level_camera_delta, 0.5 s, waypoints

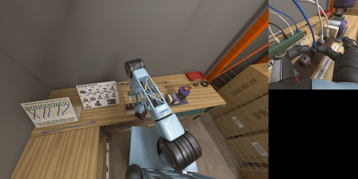R 237 912 522, 64 28 71, 72 10 -69, 18, tips 0 -23 157, 30 100 174, 0 18 159, -30 100 173. Base. Head 3 53. Camera 1005, 0 80 60, 100 0 0

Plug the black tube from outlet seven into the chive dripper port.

R380470480500500500505t500499501i500524483m500504500r500523484 B500500499
